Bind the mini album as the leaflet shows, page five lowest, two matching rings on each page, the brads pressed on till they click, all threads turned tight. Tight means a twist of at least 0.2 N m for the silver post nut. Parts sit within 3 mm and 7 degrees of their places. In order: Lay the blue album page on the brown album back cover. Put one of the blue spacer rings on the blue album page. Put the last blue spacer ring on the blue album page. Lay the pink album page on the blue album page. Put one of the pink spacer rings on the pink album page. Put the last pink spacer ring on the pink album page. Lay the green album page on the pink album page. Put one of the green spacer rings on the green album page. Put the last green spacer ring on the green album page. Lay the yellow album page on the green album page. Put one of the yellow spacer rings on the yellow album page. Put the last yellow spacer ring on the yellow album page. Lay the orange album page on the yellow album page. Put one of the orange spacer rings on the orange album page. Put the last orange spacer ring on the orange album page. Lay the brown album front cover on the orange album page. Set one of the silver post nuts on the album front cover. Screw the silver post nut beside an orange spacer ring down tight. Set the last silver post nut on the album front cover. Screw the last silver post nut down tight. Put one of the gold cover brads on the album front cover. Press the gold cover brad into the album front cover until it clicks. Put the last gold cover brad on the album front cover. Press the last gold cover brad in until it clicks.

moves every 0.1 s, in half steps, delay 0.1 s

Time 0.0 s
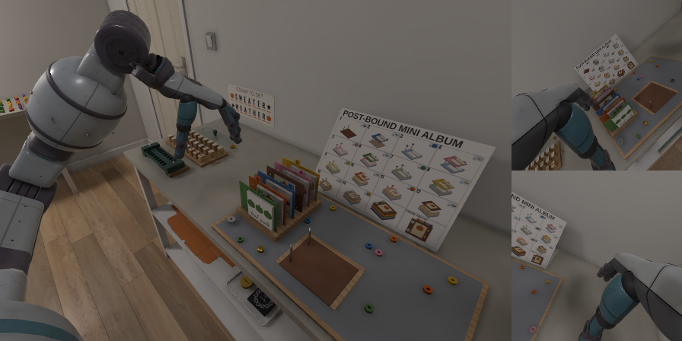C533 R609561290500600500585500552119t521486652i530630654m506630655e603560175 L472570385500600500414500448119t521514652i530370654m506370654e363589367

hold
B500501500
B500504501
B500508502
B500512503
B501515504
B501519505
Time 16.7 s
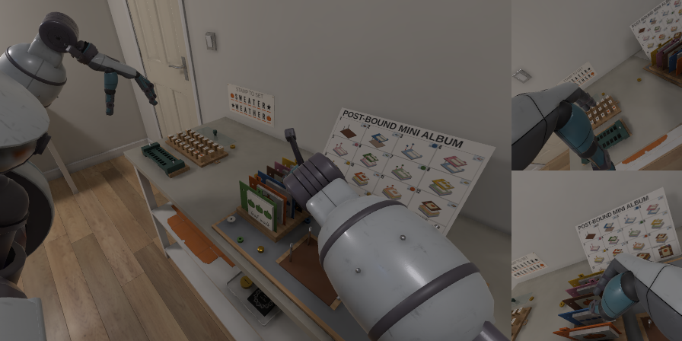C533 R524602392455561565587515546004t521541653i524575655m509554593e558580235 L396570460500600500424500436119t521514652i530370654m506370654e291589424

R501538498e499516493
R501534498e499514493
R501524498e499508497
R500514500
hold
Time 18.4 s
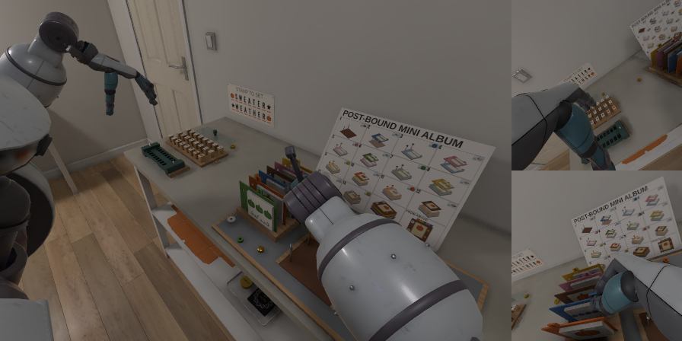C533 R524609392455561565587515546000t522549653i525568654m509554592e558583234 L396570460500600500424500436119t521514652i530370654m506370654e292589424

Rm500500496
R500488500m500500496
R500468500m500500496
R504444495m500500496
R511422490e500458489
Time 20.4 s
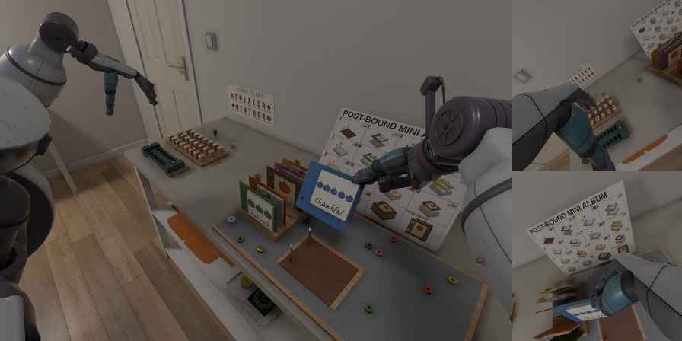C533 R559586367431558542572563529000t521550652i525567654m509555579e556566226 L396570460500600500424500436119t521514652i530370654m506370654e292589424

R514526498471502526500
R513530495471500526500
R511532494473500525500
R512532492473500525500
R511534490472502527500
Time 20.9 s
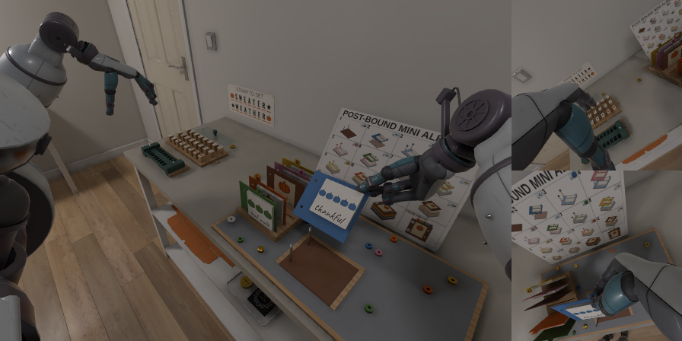C533 R562592366420551531556582512000t521550652i525567654m509555579e559566236 L396570460500600500424500436119t521514652i530370654m506370654e292589424

R508536488472502527500
R506540487473500525500e504506539
R505542485473500525500
R502542481472500527500
R501546478472502527500
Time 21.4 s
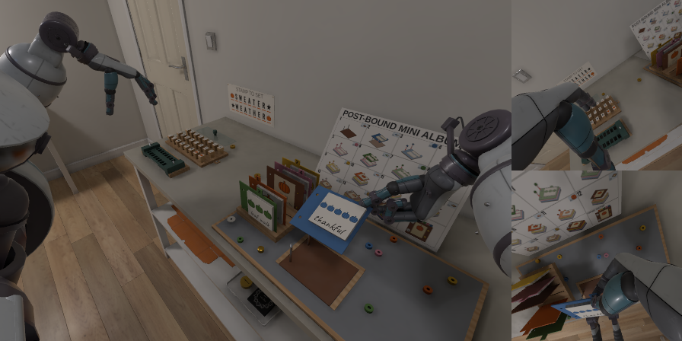C533 R563602362409534521533594488000t521550652i525567654m509555579e560570247 L396570460500600500424500436119t521514652i530370654m506370654e291589424

R498544479473502525500
R495542476473500525500
R494540475476500524500
R494534480480500520500
R496524485485500513500e501508512
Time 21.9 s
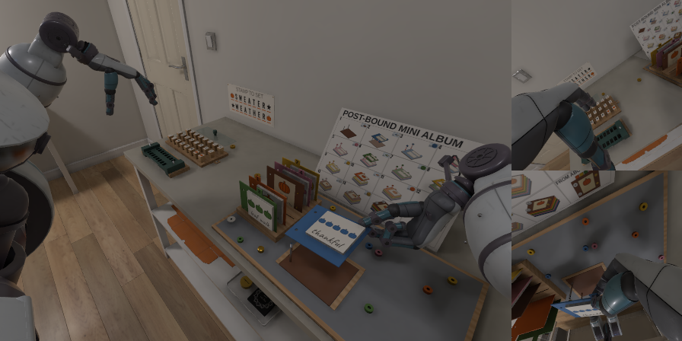C533 R562612355403517517510593466000t521550652i525567654m509555579e560576253 L396570460500600500424500436119t521514652i530370654m506370654e291589424

R497512492492498507500
hold
R498500499
R501500498500500500500
hold
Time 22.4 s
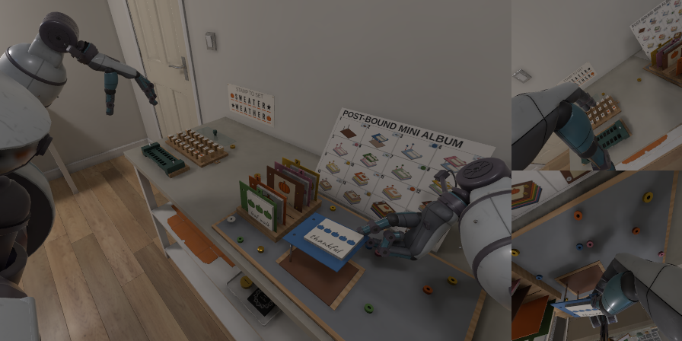C533 R561614354402513515506592461000t521550652i525567654m509555579e560576254 L396570460500600500424500436119t521514652i530370654m506370654e292589424

hold
R496508498
R495518498502498501500t504516494m500501499
R494520495502496501500
R495516496502496501500
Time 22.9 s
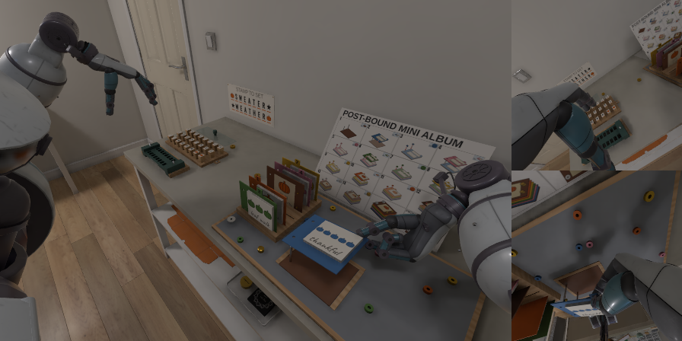C533 R561617353402513515506592462000t521550653i525567654m509555579e560578253 L396570460500600500424500436119t521514652i530370654m506370654e292589424

R496510498502498501500
hold
hold
hold
R501500498502500501500
R501504498504500502500
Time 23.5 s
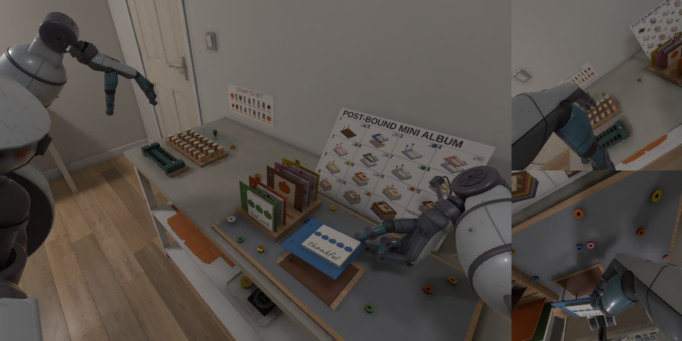C533 R560618353402512513507593463000t522550653i525567654m509556578e560578253 L396570460500600500424500436119t521514652i530370654m506370654e292589424

R501508498
R500508500
R498506499
R498504499
R500504500
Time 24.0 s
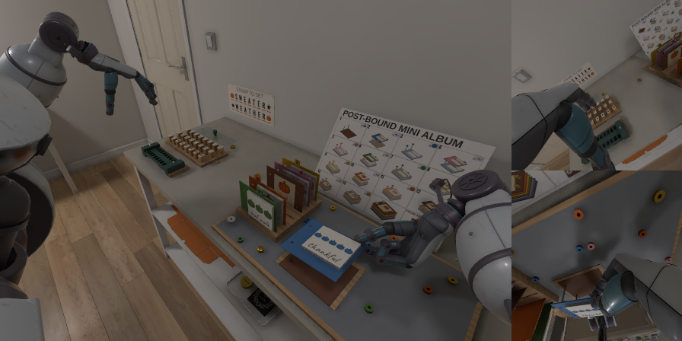C533 R560620353402511514506593465000t522550653i525567654m509556578e560580252 L396570460500600500424500436119t521514652i530370654m506370654e292589424

R504504502
R502506501
R500506500
R498506499
hold
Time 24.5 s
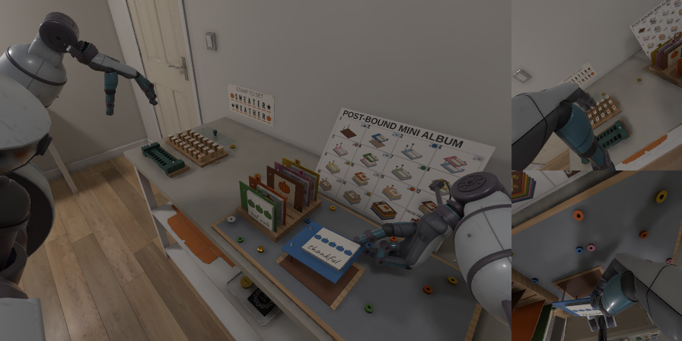C533 R560621353402511514506593465000t522550653i525567654m509556578e560580253 L396570460500600500424500436119t521514652i530370654m506370654e292589424

hold
hold
R500512500496500498500
R499526502494500495500
R497534503492500494500
R497532503493500492500
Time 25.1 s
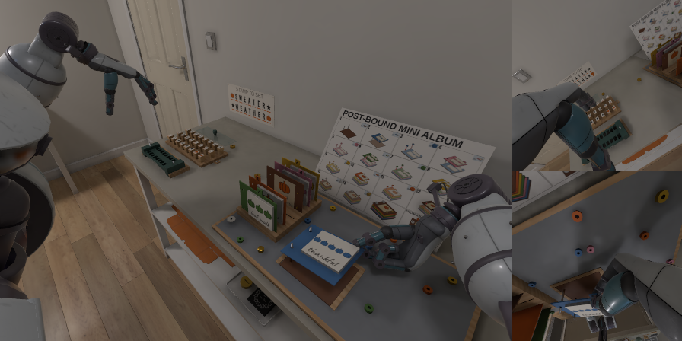C533 R560625353402514513508592462000t522550653i525567654m509556578e560581254 L396570460500600500424500436119t521514652i530370654m506370654e292589424

R497530503493500492500e500496509
R498526504494500493500
R499516502
R500508500498500499500
hold
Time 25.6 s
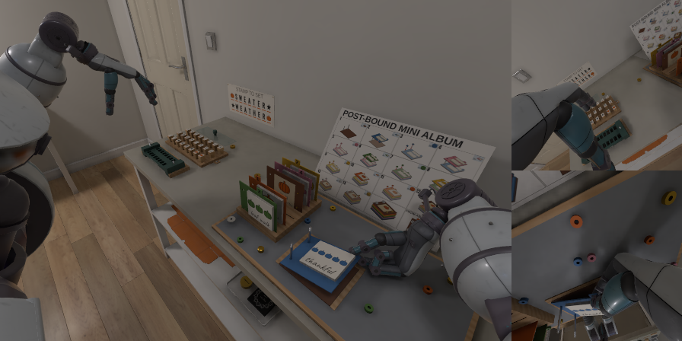C533 R560632353403520512513590457000t522550653i525567654m509556578e560581255 L396570460500600500424500436119t521514652i530370654m506370654e292589424

R500498500
hold
hold
R504500500t501509497i501492497
R513500499t499500500i500499500
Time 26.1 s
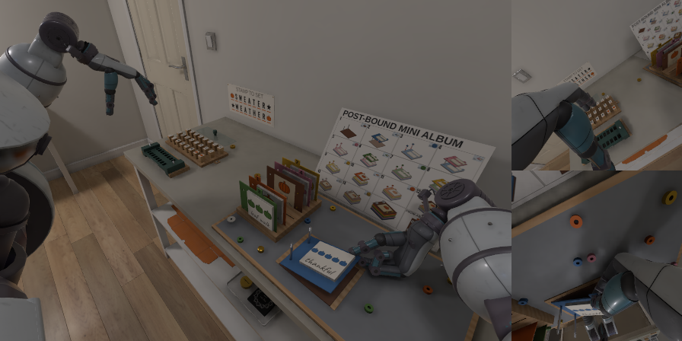C533 R560632353403519512513589457000t522550653i525567654m509556578e560581255 L396570460500600500424500436119t521514652i530370654m506370654e292589424

R528494497t500499500i500501500
R540484494
R540462494t501500500i500500499
R528444495t501499500i500501500e502462510
R518444499t500495500i499504500m500500502e502450510
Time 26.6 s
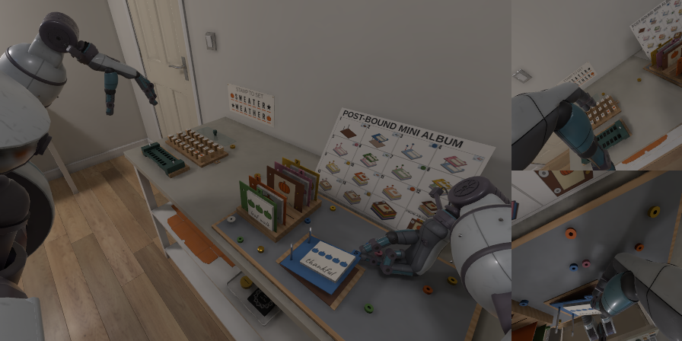C533 R566628352403519512512589457000t521548653i525568654m509556578e560580257 L396570460500600500424500436119t521514652i530370654m506370654e292589424

R511458500t500495500i499504501m500496505e501462507
R504480500t500496500i500504500m500500507
Rm500497507
Rt500499500i500502500m500501509
hold
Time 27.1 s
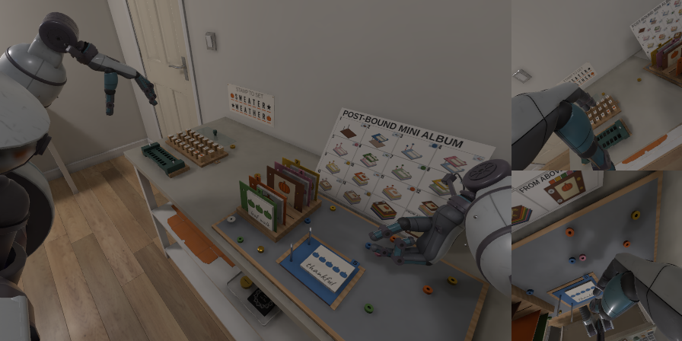C533 R569619352403519512512589457000t521543653i524573654m509554585e560572259 L396570460500600500424500436119t521514652i530370654m506370654e292589424

Rm500501501
Rt500493502i499508502m500500499
Rt499477504i497526504m500500499
Rt500458502i498540501m500500502
Rt500453498i498545496m500500503
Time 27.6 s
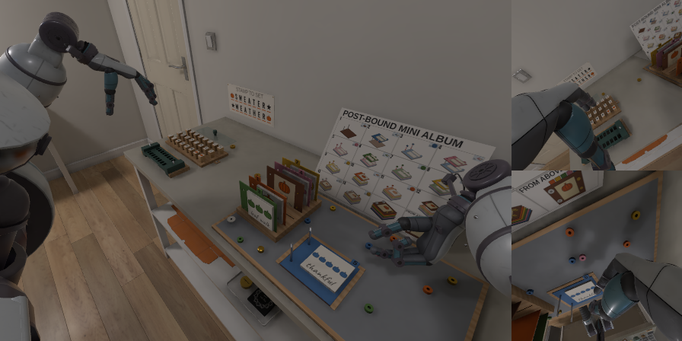C533 R569619352403519512512590457023t521529656i522591658m509554590e560573259 L396570460500600500424500436119t521514652i530370654m506370654e292589424

Rt501464495i500531494
hold
hold
hold
hold
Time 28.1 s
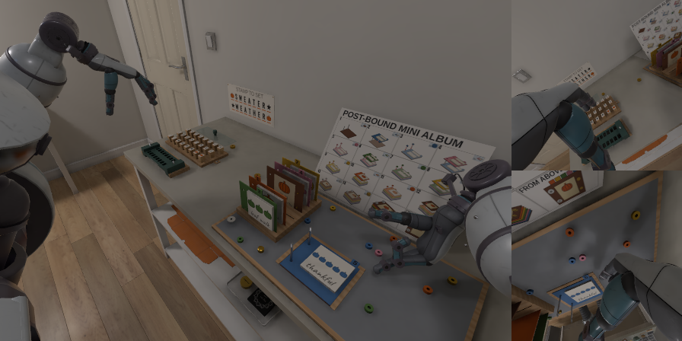C533 R569619352403519512512590457083t522486652i522625654m509554592e560573259 L396570460500600500424500436119t521514652i530370654m506370654e292589424

hold
R501502503504494495500t500509501i500496500
R502502505509488491500t500512501i500492500
R502504510513482486500t500514501i500491500
R501506512516476483500t500512501i500493499
R501506512519474482500t499511500i499493499
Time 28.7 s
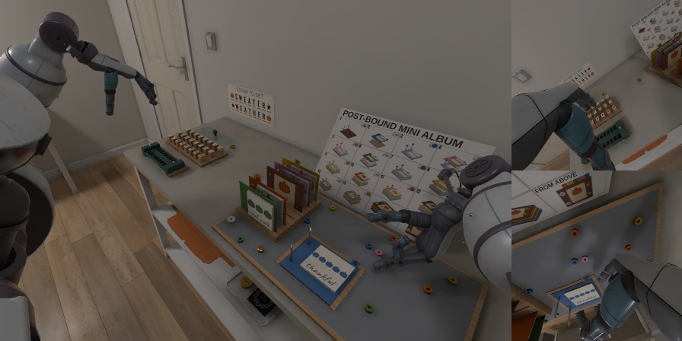C533 R570620353403526504523591465065t522499653i522615655m509554592e560572260 L396570460500600500424500436119t521514652i530370654m506370654e292589424

R501506512522474481500t500511500i500491500
R502506510522474481500t500510496i500490496
R501506512522472481500t501511489i501490490
R501506512520472480500t502511484i502490485e500488496
R501506512520474480500t502508485i503491484e499486487
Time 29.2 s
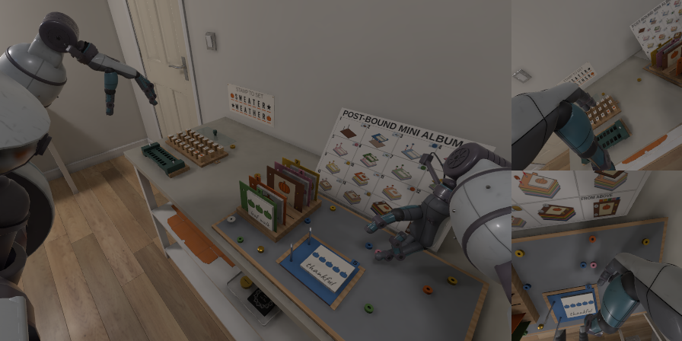C533 R570623355410542487543590491039t522517647i522599648m509554592e560570260 L396570460500600500424500436119t521514652i530370654m506370654e292589424

R501506512522474479500t501507490i502491490
R500508509522474481500t500507495i501491496
R500504511522474481500t500509498i501491499
R500506509522474481500t500508499i500495500
R500508509522472481500t500496501i500499500
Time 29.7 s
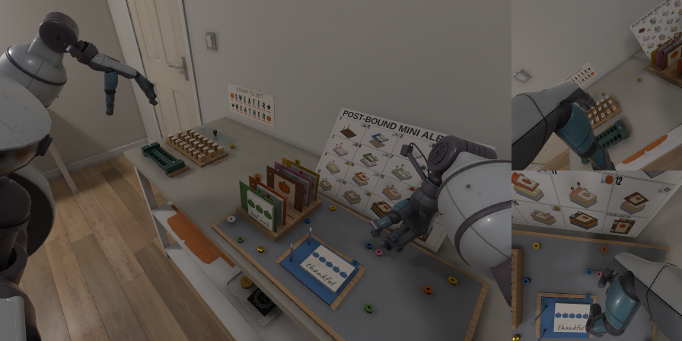C533 R571625358424560476557580519019t524530633i525584635m509554592e560569255 L396570460500600500423500436119t521514652i530370654m506370654e292589424

R500508509522472481500t501500499i501495499m500500498
R499508508522474481500t500499500i500499500m500500501
R499506508522474481500t500504499e499498473
R499506508522474481500t500501500i500501500e498498471
R499506508522474481500t501504499i501496499m500500498e498502471
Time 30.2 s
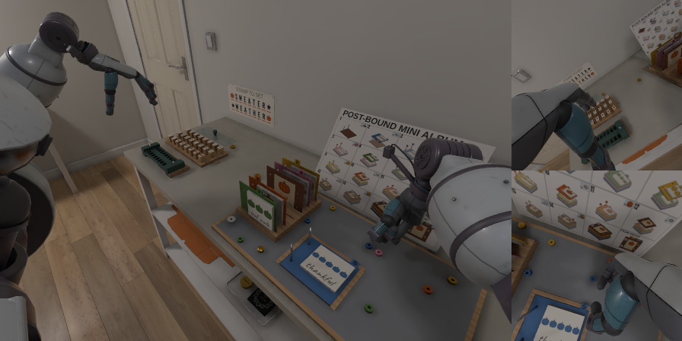C533 R572628360443577473561563548017t524531633i526582635m509554593e560569249 L396570460500600500424500436119t521514652i530370654m506370654e292589424

R499510506522474481500t500501500i500501500m500501500
R499510506522474481500t500501500i500499500
R499508506522474481500t499501501i499502501
R499506506522474481500t500501500
R498508505522472481500i500501500
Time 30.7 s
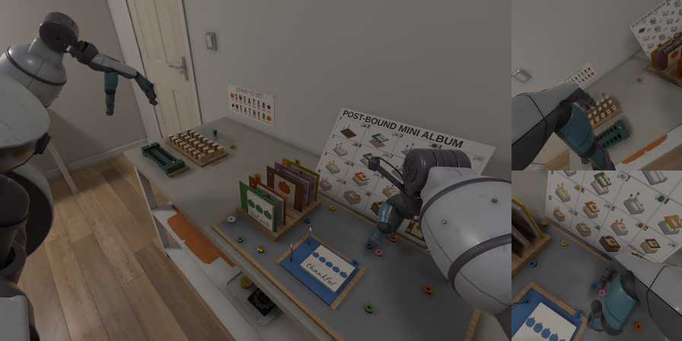C533 R573630362464590477555541573014t524533633i526582635m509555593e559572241 L396570460500600500423500436119t521514652i530370654m506370654e292589424

R498510505522472481500
R499510506522474481500
R500510504522474481500e494508464
R498510504522472481500
R500508504522474481500
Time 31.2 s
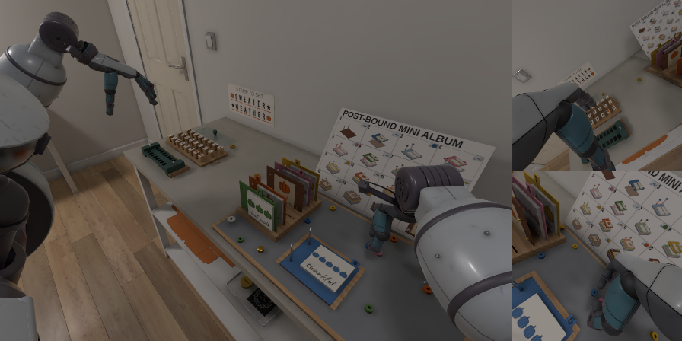C533 R574633364485598488540517590014t524534633i526582635m509555593e558575232 L396570460500600500423500436119t521514652i530370654m506370654e292589424

R500508504521476483500
R501510503518478484500
R499508502514482489500
R499506502510488493500
R499502502506494496500
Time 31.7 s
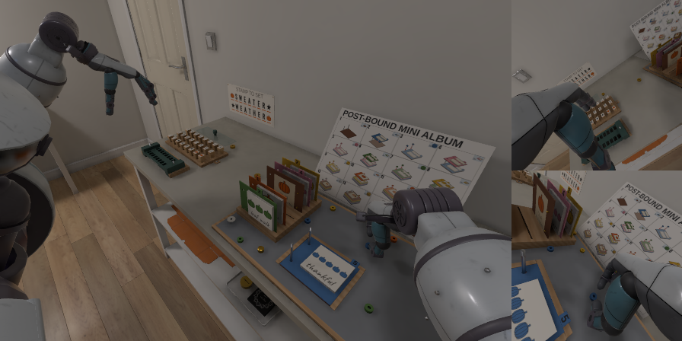C533 R574635366500600502522498597014t524534633i526582635m509555593e556579225 L396570460500600500423500436119t521514652i530370654m506370654e292589424

hold
R502500501500500500500
hold
hold
R501510507
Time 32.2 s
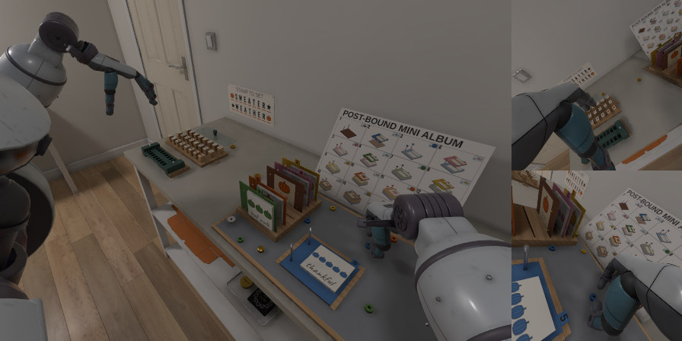C533 R574635366501600504521496598014t524534633i526582635m509555593e556579225 L396570460500600500424500436119t521514652i530370654m506370654e292589424

R504520515
R504524520
R503520517
R503512508
hold
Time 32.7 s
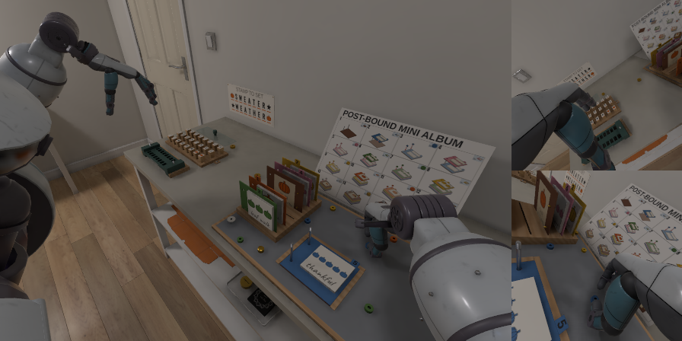C533 R575640369501600503521497598014t524534633i526582635m509555593e557581229 L396570460500600500424500436119t521514652i530370654m506370654e292589424

R498500499
hold
hold
R502506501
R500510500
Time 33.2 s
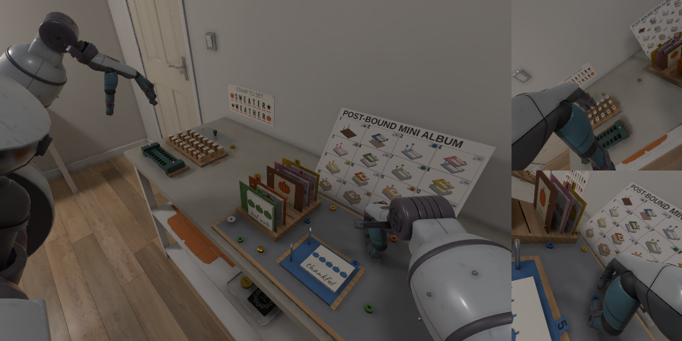C533 R575640369501600504521496598014t524534633i526582635m509555593e557581228 L396570460500600500424500436119t521514652i530370654m506370654e292589424

R500512500
R500510500e500496500
R500512500
R500512500
R500514500
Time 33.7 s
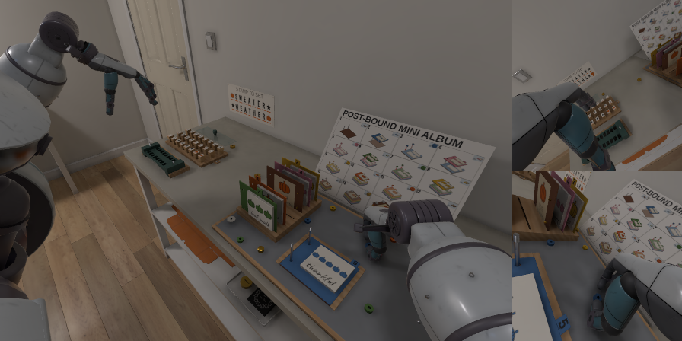C533 R575643369501600504521496598014t524534633i526582635m509555593e557581229 L396570460500600500424500436119t521514652i530370654m506370654e292589424

R500500500
hold
Rt500499501
hold
hold
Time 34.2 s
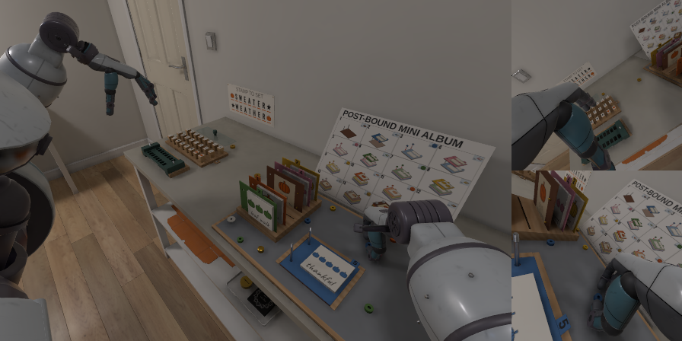C533 R575643369501600503521496598014t524534633i526582635m509555593e557582229 L396570460500600500424500436119t521514652i530370654m506370654e292589424

hold
R500498500
R500496500
R500496500
hold
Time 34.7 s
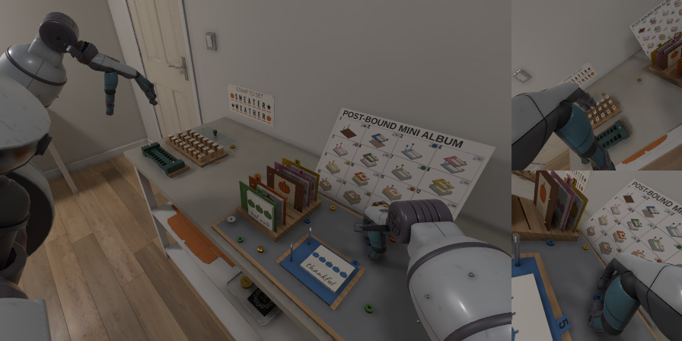C533 R575642369501600503521496598015t524534633i526582635m509555593e557581229 L396570460500600500424500436119t521514652i530370654m506370654e292589424

hold
hold
R499500497
R498500495
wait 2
R500500500
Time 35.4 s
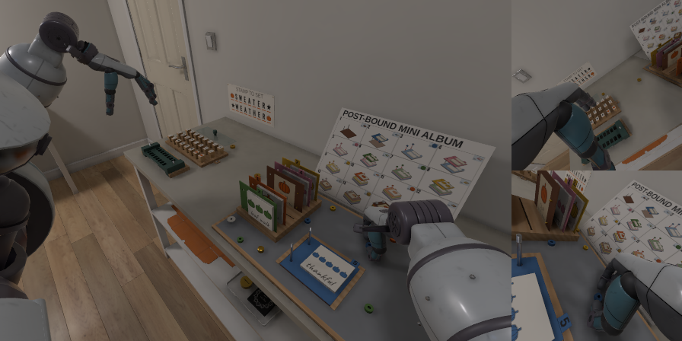C533 R575642369501600504521496598015t524534633i526582635m509555593e557581228 L396570460500600500424500436119t521514652i530370654m506370654e292589424

hold
Rt500502500i500499500
Rt500505500i500495500
R498500499
Ri501495500
Ri501495500
Rt500501500i501495500
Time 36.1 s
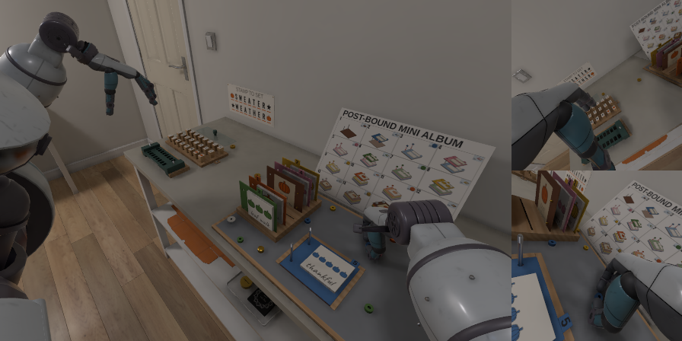C533 R575642369501600504521496598007t524538633i526577635m509555593e557581228 L396570460500600500424500436119t521514652i530370654m506370654e292589424

Rt500502500i500495501
Rt500503500i500495500
Rt500504500i501495500
Rt500500499i500499499
Rt500504497i501496497m500499498
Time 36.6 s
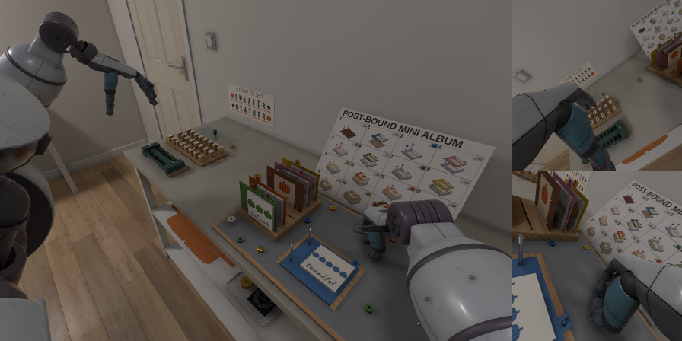C533 R575642369501600504521496598003t524540634i527571636m509555593e557581228 L396570460500600500424500436119t521514652i530370654m506370654e292589424

Rt501508496i501492495m500499496
Rt501511496i502490495
Rm500500496
Ri502489495m500500496
Rt501511495m500500496
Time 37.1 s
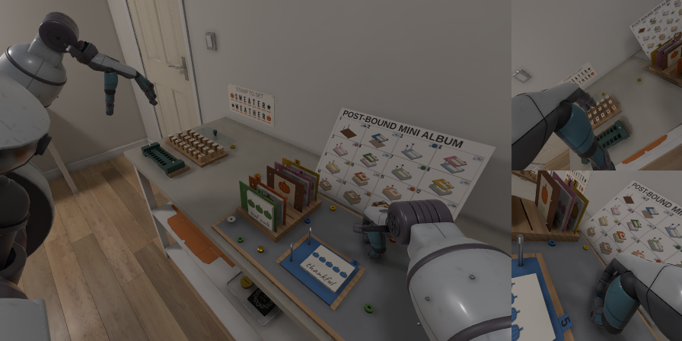C533 R575642369501600504521496598002t524540633i527571636m509554587e557581228 L396570460500600500424500436119t521514652i530370654m506370654e292589424

Rm500500496
R500500500m500500496
R502498501
R502494501i502489494m500500496
R500492500
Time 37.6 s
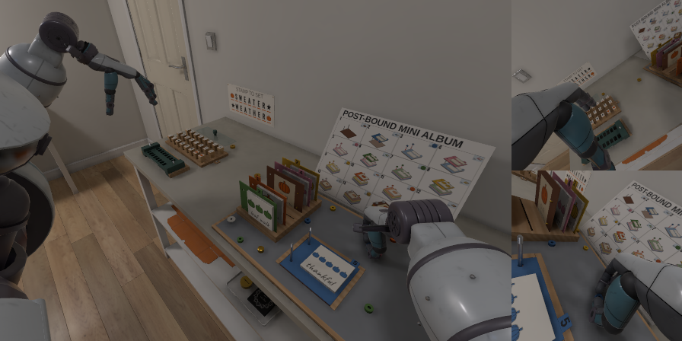C533 R575641369501600503521496598002t524540633i527571636m509554582e557581228 L396570460500600500424500436119t521514652i530370654m506370654e292589424

hold
R500498500m500502498
hold
hold
R494480499500498500500
R487458501500494500500
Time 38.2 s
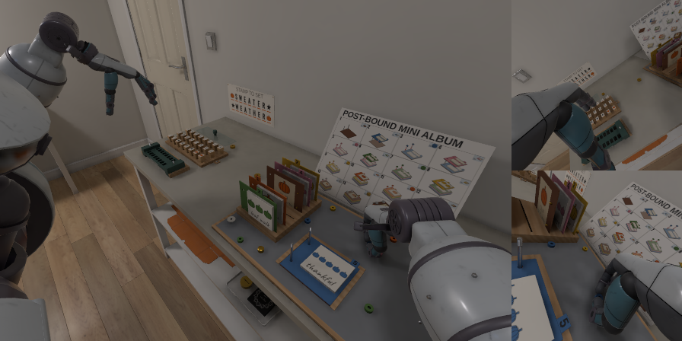C533 R575641369501600503520497598003t524540633i527571636m509556578e557581228 L396570460500600500424500436119t521514652i530370654m506370654e292589424

R468436503500484500500
R450428504500476500500e502472501
R436428506500468500500
R429438505500464500500
R424462507499462502500
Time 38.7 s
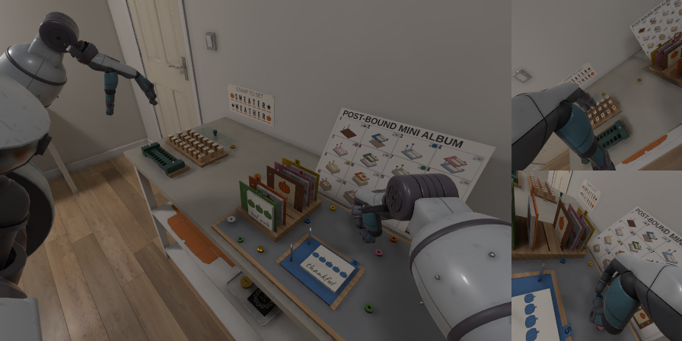C533 R563624370501600504501496600003t524540633i527571636m509556578e557575228 L396570460500600500424500436119t521514652i530370654m506370654e292589424

R424482507499462502500
R422496507499462502500
R422500507499462502500e505502524
R428500505499464502500
R436500506499468502500
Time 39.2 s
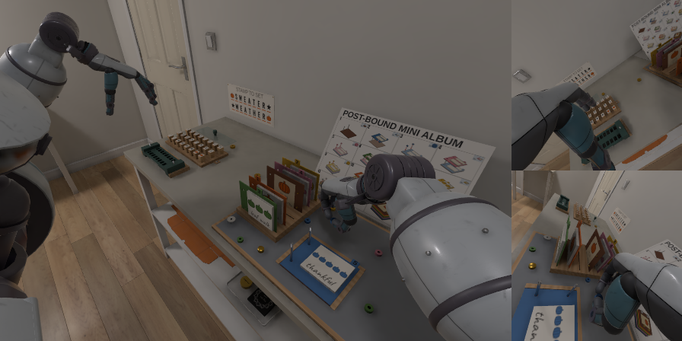C533 R545620371500600504471496596003t524540633i527571636m509556578e558576232 L396570460500600500424500436119t521514652i530370654m506370654e292589424

R452502505499476502500 L500500500
R468502503499484502500
R484500502499490502500
R494500499500496500500
R500500500
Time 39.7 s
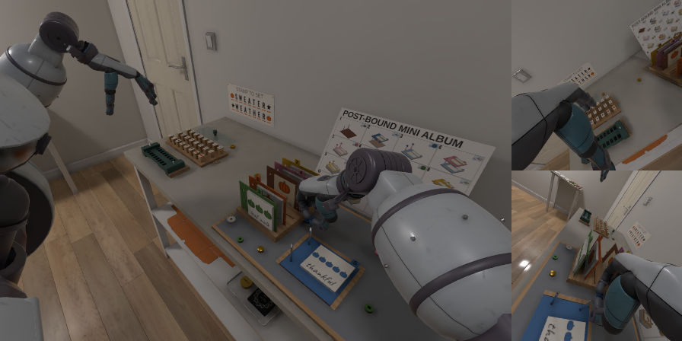C533 R534620372498600503452496588003t524540633i527571636m509556578e559577237 L396570460500600500424500436119t521514652i530370654m506370654e292589424

hold
hold
R499504497
R497508497
R498510495
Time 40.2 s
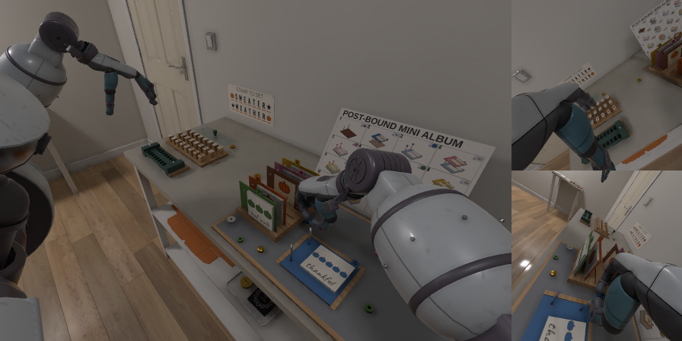C533 R534621372498600503453496588003t524540633i527571636m509556578e559577237 L396570460500600500424500436119t521514652i530370654m506370654e292589424

R497510497
R495510496
R495508496
R499508497
R500506500t502511496
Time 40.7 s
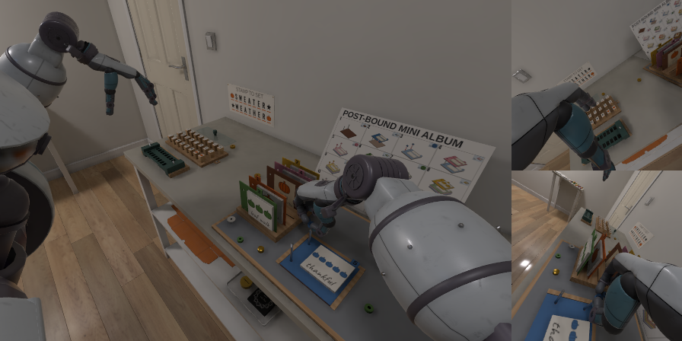C533 R533623371498600503453496588003t524540633i527571636m509556578e558579235 L396570460500600500424500436119t521514652i530370654m506370654e292589424

R500506500
R500506500
R500508500
R500510500e500496500
R500510500
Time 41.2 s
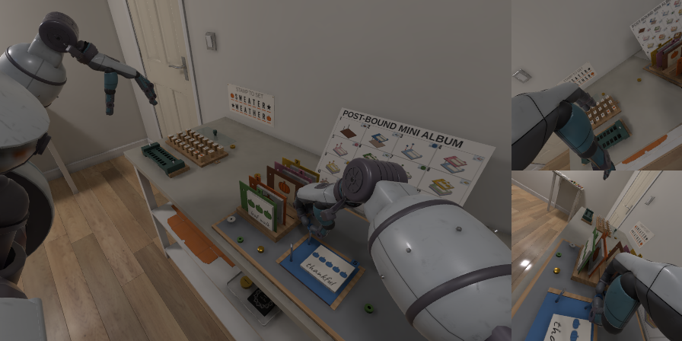C533 R533625371498600503453496588003t524540634i527571636m509556578e558579235 L396570460500600500424500436119t521514652i530370654m506370654e292589424

R500510500
hold
hold
hold
R500516500
